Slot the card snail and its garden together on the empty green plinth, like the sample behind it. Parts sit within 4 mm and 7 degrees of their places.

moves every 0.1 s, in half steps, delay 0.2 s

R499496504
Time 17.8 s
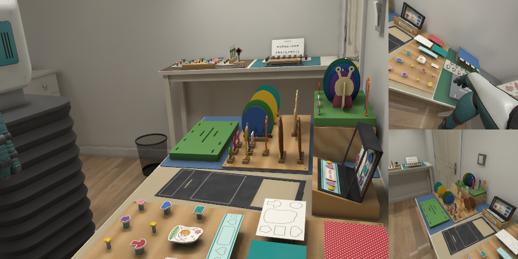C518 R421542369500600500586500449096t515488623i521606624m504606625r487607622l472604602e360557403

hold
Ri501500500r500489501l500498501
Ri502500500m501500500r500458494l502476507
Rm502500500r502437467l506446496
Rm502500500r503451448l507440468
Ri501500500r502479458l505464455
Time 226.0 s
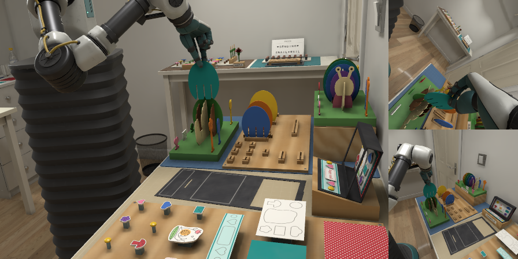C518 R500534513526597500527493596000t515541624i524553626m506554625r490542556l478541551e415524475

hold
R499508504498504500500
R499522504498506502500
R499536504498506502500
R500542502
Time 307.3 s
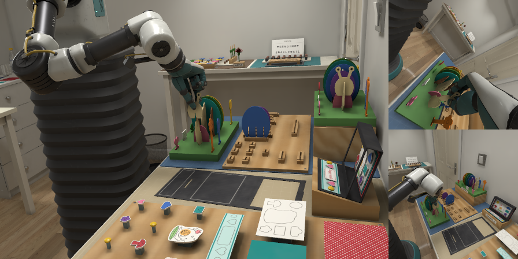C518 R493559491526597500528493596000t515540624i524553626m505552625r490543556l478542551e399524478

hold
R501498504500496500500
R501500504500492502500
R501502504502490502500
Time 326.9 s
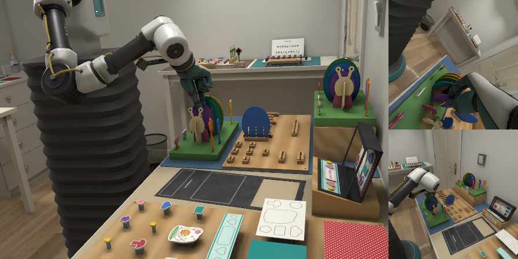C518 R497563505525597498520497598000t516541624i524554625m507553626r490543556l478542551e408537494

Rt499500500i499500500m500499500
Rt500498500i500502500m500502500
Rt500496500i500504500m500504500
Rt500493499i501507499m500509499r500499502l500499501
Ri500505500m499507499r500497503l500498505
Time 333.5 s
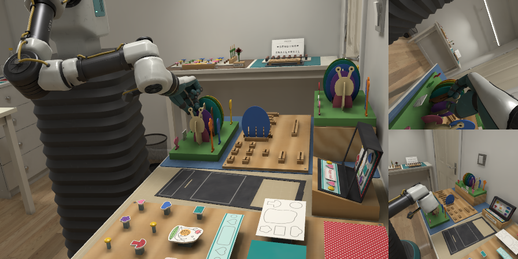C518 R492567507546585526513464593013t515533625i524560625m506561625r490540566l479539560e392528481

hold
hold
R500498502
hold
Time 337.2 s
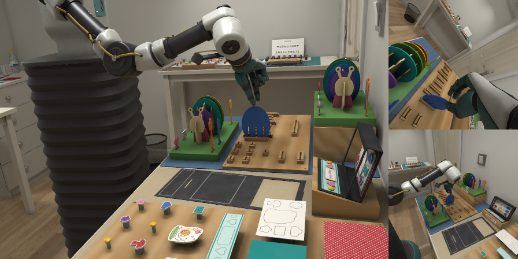C518 R535561502527596501528492596012t515533625i524560625m506561625r490540566l479539560e447526509

hold
R498510502498500502500
R498524502
R498530502
R498528502
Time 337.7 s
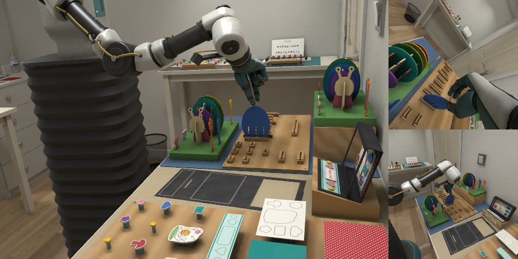C518 R535563501526596500528492596012t515533625i524560625m506561625r490540566l479539560e447527510

hold
R497504504
hold
hold
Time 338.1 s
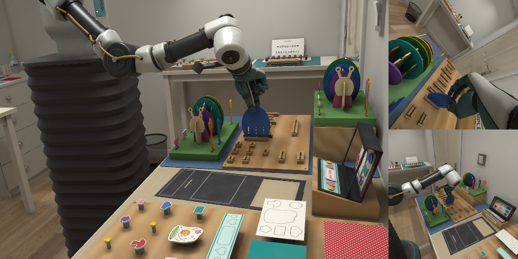C518 R535568501526597500528493596012t515533625i524560625m506561625r490540566l479539560e447527510

Rt500505500i500495500m500495500
hold
Rt500505500i500494500m500495500
Rt499505500i500494500m500495500
Rt499505500m500495500
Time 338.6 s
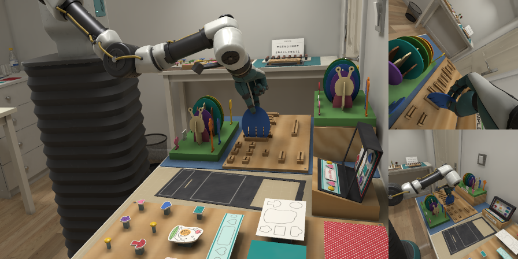C518 R535568501526597500528493596004t516537625i524556626m506556625r490540566l479539560e447527510

Rt500504499i499498499m500499499
Rt501511495i498495497m500497497r500501498l500500498
Rt502517492i498492496m500494495r500500497
Rt502518492i498490496m499492496r500500497l501500497
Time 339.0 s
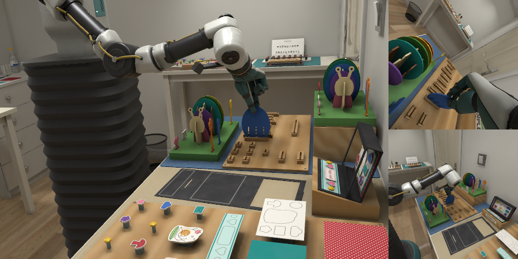C518 R535568501526597500528493596000t515539625i524553626m506554626r490540566l479539560e447527510

Rt502517493r500500497
Rr500500497l501501498
Rr500500497l501500498
Rr500500497l500500498
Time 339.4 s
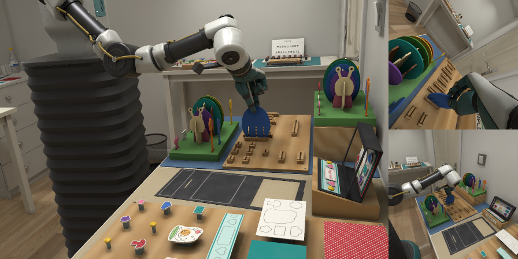C518 R535568501526597500528493596000t515541624i524553625m506553625r490540562l479539556e447527510

R498492502
R498472502r500501497l500500498
R495444503
R489416504l500501498
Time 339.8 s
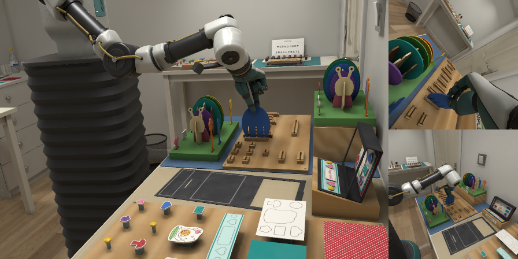C518 R535567501526597500528493596000t515541624i524553625m505553625r490540559l479540554e447527510

R479400506
R462396509r499501499
R443404514
R424424515r499502499l500501499
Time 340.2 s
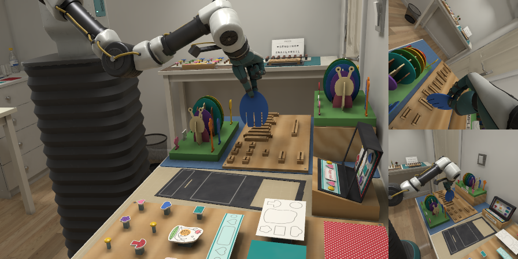C518 R532551502526596499528493596000t515541624i524553625m505553625r490541557l478541552e445527507

R407440518
R397456522
R392468524
R400478523
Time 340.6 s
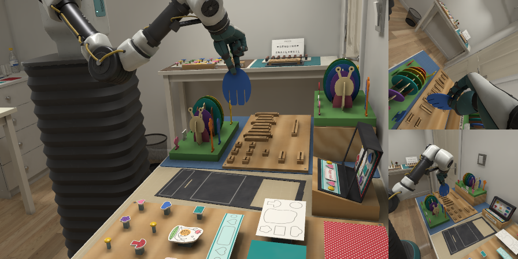C518 R518538505527596499528493596000t515541624i524553625m505553625r490543556l478542551e432530497

R413488521
R444504517
R474520510502498502500
R495522505
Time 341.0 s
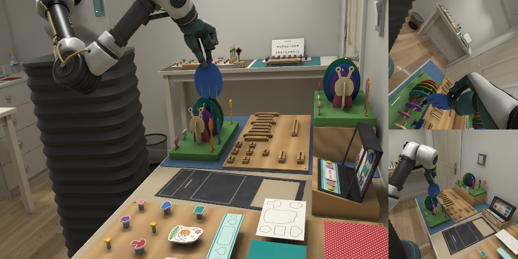C518 R499534509526596499528493596000t515541624i524553625m505553625r490543556l478542551e414528485

R502512502
hold
R500498502
hold
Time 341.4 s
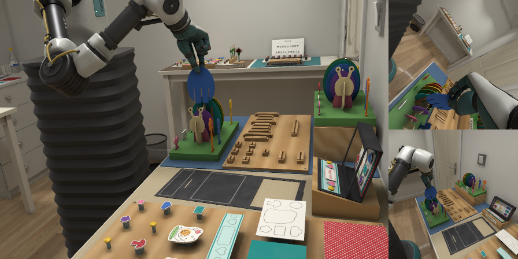C518 R498538509526597500528493596000t515541624i524553625m505553625r490543556l478542551e412529486

hold
hold
hold
hold
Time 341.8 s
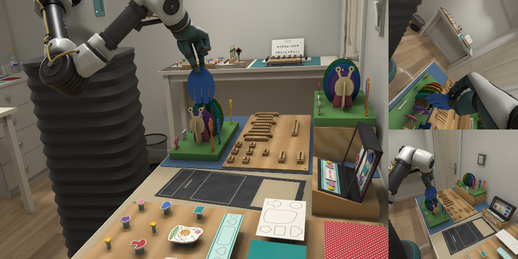C518 R498538509526597500528493596000t515541624i524553625m505553625r490543556l478542551e412529486

R502498502
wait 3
R503510505502502500500
R503524505502504500500
R504538503t503516494i497490496
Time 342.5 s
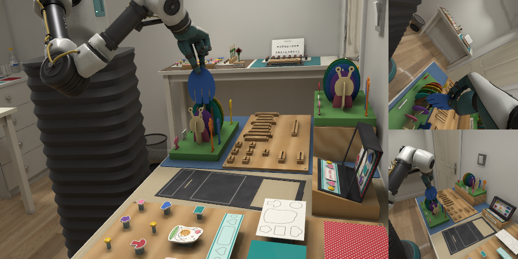C518 R498538509526597500528493596000t515541624i524553625m505553625r490543556l478542551e413530486

R502542502
R500542502
R500536502
R500524502
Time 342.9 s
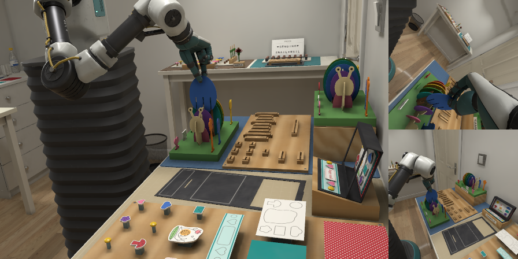C518 R499546509525597500529492595000t515540624i523553625m505553625r490543556l478542551e411533490

R500512502
R500504502
hold
hold
